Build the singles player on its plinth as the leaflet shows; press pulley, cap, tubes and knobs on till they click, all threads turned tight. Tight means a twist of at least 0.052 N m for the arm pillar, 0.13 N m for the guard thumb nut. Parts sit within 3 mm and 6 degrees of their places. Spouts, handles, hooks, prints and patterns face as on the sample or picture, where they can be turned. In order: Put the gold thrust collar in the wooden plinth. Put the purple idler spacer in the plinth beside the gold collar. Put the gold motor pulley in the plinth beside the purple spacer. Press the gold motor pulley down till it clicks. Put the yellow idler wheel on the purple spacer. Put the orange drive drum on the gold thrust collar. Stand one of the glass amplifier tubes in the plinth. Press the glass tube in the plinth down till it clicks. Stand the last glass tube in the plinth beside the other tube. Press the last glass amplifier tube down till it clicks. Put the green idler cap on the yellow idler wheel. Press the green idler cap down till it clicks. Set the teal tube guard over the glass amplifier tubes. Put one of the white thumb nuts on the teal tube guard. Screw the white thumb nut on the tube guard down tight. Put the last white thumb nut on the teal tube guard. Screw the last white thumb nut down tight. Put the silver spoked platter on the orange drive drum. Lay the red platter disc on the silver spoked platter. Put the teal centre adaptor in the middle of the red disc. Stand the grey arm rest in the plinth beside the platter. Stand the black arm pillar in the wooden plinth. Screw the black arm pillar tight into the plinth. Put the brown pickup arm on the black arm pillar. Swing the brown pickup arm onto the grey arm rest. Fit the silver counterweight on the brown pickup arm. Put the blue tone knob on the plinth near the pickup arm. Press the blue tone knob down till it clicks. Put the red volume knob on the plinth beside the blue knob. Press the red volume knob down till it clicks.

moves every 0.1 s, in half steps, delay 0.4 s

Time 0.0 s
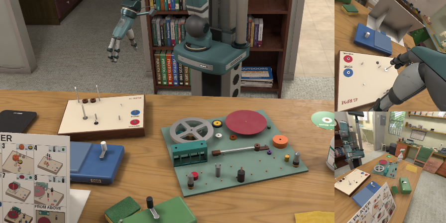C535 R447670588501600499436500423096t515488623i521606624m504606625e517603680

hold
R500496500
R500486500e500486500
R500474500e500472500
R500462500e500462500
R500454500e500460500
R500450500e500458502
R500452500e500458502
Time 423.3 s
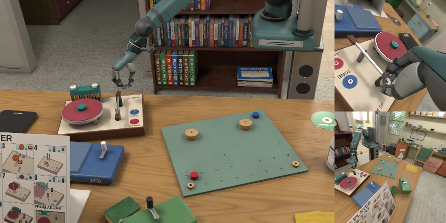C535 R442699580504599490405501467013t514532624i524559626m506561625e541616636

hold
hold
hold
R500500498
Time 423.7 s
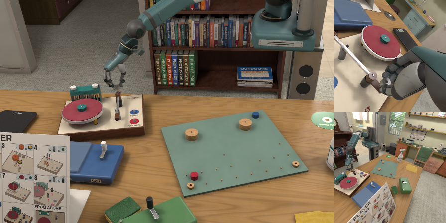C535 R435703585503599490404500471013t514532624i524559626m506561625e536626638

hold
hold
R500500500
R500506500
R500510500
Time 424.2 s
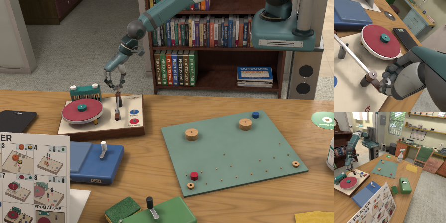C535 R435704585503599490404500471013t514532624i524559626m506561625e536626638

R500514500
R500516500t502506499i499495498
R500520502
R500522502
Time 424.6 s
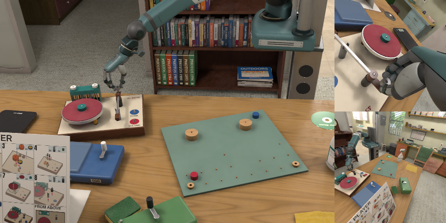C535 R435705585503599490404500471013t514532624i524559626m506561625e536627638

R500518500t502509498m500497499
Rt502510497i499495498m500496498
Rt502511497
hold
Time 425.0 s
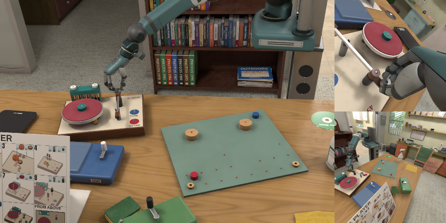C535 R434708585503599490404500471013t514531625i524559625m506560625e536629637

Rt501508498i500496499m500497499
Rt500503500i500499500m500499500
Rt500499500i500501500m500501500
Rt500497500i499503500m500503500
Rt500496500i500504500m500504500
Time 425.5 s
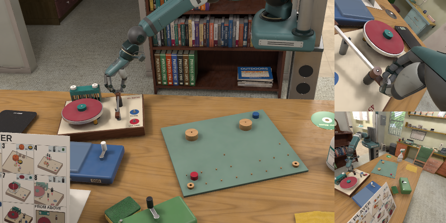C535 R434709585503599490404500471013t515532624i524558625m506560624e536630637

Ri500503500
Rt500499500i500503500
hold
R502496500i500502500m500501500
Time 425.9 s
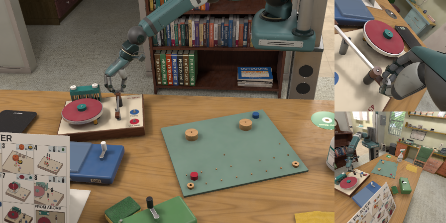C535 R434709585503599490404500471016t514530625i524560625m506561625e536630637

R504476499
R510456498t501496499i500506500m500506500
R529450494500496500500t501495499i500506500m500506500
R553460491502494500500t501496500i500505500
R578480484502490502500
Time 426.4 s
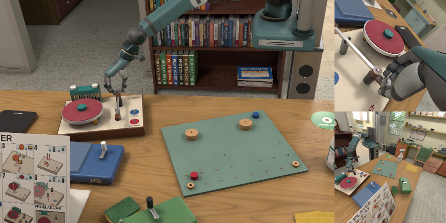C535 R435709585503599490404500471022t514527625i524564625m506565625e536630637

R598502480502488502500
R606514479502486500500
R607518476502486500500
R607518476502484500500
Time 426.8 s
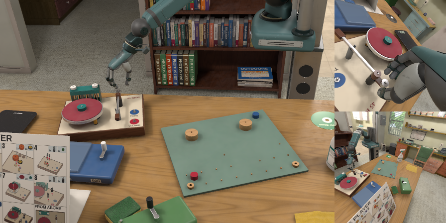C535 R443700583503600491405500468033t515523624i524571625m506571625e542613637

R607516476504484499500
R607516476504484499500
R607518476502484500500
R607518476502482500500
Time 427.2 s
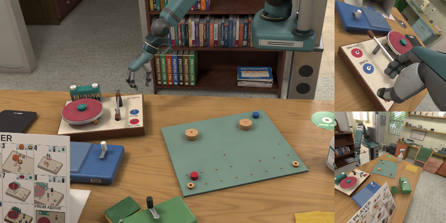C535 R463702579502600492409499459033t515523625i524571625m506571625e550602636

R607518476502482500500
R607516476502480500500
R607516476502480500500
R607516476502480500500
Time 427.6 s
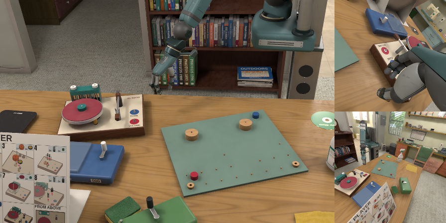C535 R485706575502600494414499448033t515523625i524571625m506571625e559593634

R607518476502478500500
R609516474502476502500
R609516476502476502500
R609516476502476500500
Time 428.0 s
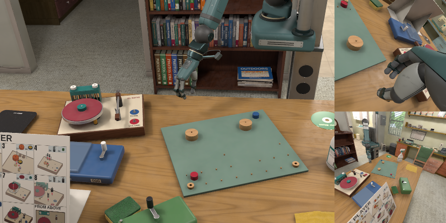C535 R508709571502600496423499437033t515523625i524571625m506571625e567588631

R609516476500476500500
R609518476500474502500
R609518476502474502500
R605516477502474500500
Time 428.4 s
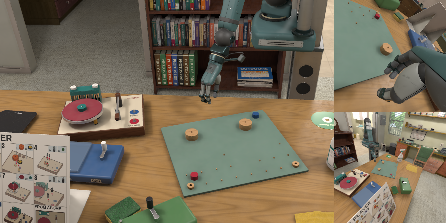C535 R531713566501600498435499424033t515523625i524571625m506571625e575586627

R600514478500476500500
R578512482500482500500
R555508489500488500500
R529504494500492500500
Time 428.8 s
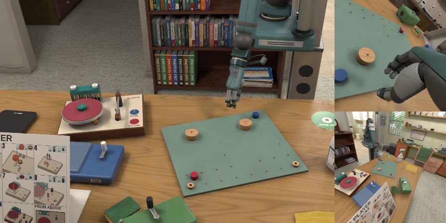C535 R554717562500600499451500413033t515523625i524571625m506571625e583585623

hold
hold
hold
hold
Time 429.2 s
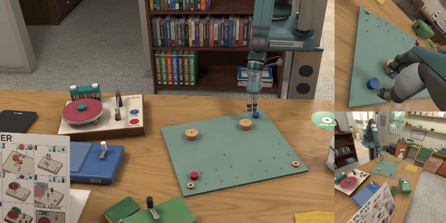C535 R570719558500600500463500407033t515523625i524571625m506571625e590586619

hold
R502514498
R501528496
R501532496
R502528500
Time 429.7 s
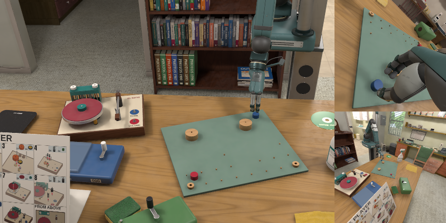C535 R572720558500600500465500406033t515523625i524571625m506571625e591586618

R500524502
R500520500
R500512500
hold
